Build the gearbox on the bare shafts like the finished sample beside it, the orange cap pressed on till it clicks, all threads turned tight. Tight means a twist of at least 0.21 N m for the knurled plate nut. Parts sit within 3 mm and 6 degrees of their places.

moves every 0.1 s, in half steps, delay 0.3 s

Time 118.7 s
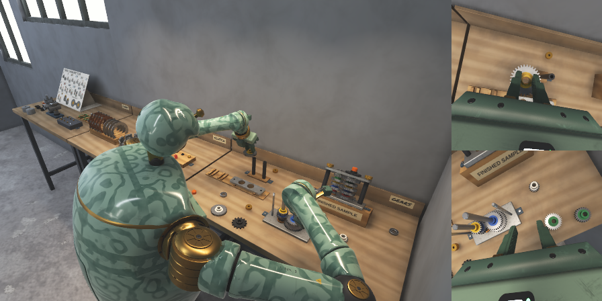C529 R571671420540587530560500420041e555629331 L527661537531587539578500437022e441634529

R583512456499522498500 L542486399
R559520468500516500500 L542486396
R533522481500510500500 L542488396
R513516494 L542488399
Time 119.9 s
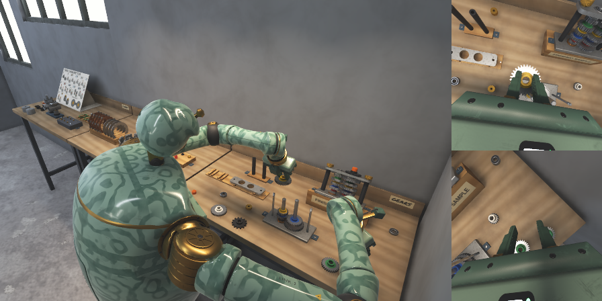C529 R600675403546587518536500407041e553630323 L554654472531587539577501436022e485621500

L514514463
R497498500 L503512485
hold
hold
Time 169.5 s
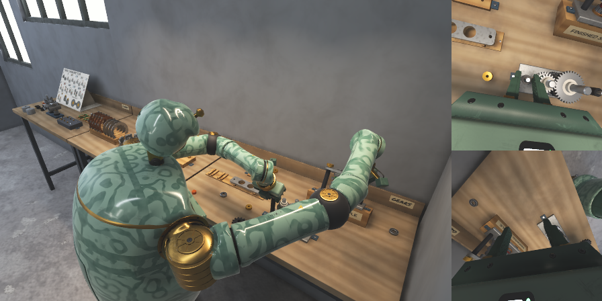C529 R599652429500600500413500451066e554607373 L543675466531587539578500437024e482632502

R496498501 L471440474500508500526
R482498512 L470456491500520500500
R465496526 L469482510498530501500
R444492545 L471498521498536501500e456544544
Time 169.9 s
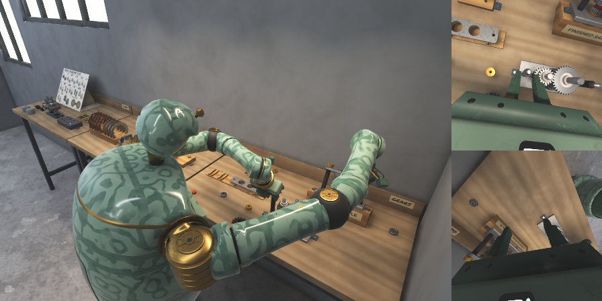C529 R599652429500600500413500451066e554607373 L541671463532586539578500437024e483626502

R425490561 L472504523500538500500e452554542
R413490568 L471506521500536500500e449552539
R407492570 L471506521500536500500
R406490571 L471506521500538500500
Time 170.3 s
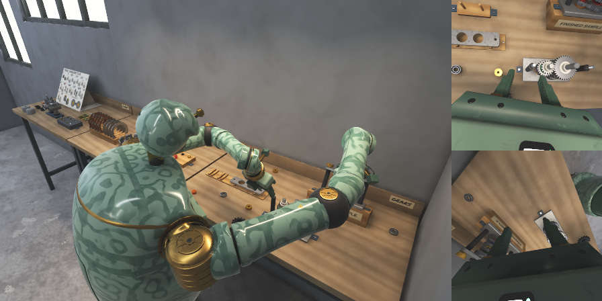C529 R592652435500600500413500451066e554606374 L534663463539587532563500423050e478626508

R409490569 L471508518500538500500
R410492570 L471508518500538500500
R410496570 L471508518500536500500
R412500569 L470506520500536500500
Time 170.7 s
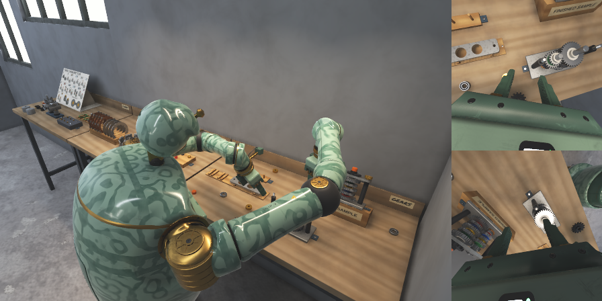C529 R576650448500600500413500451066e550603381 L529664467545587522543500410050e466637516

R418504561 L470506520500538500500
R443512544 L471506518500538500500
R466518525e480504524 L471508518500538500500e433522513
R485514510 L470508517500538500500
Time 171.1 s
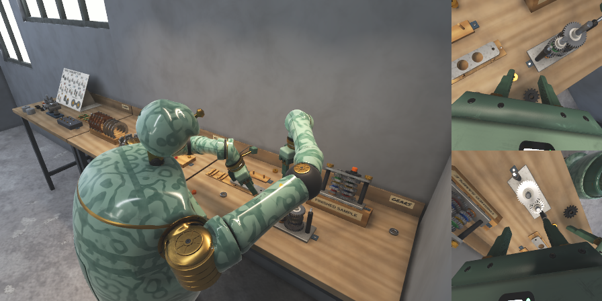C529 R555649465500600500413500451066e543602394 L522666472550587507514500401050e453644522

L468508518500538500500
L467508519500536500500
L468510521500536500500
R500500500 L470516520500536500500
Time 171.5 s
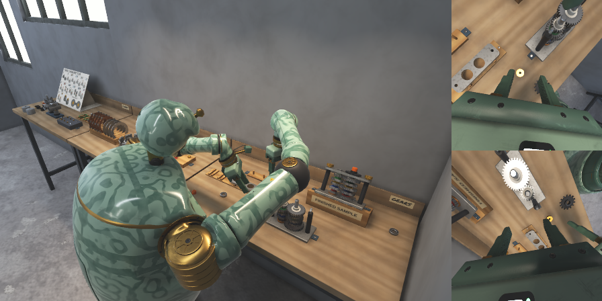C529 R547652472500600500413500451066e539602400 L516668476550587493486500401050e439648525

L473520517500534500500
L479524512500524500500
L487524506500514500500
L494516502500506500500
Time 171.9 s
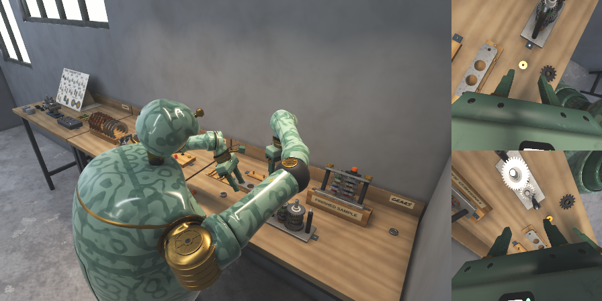C529 R546652472500600500413500451066e539602399 L509671481546587480460500408050e426648527

L497506500
hold
hold
hold
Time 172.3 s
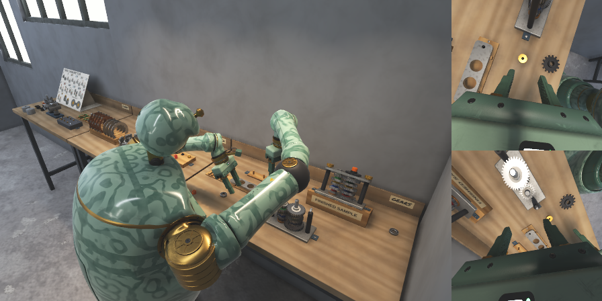C529 R546652472500600500413500451066e539602400 L506675483543587475449500414050e420649527

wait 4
B501500504
B503499516
B506498532
L500500500 B510498548
B513498560
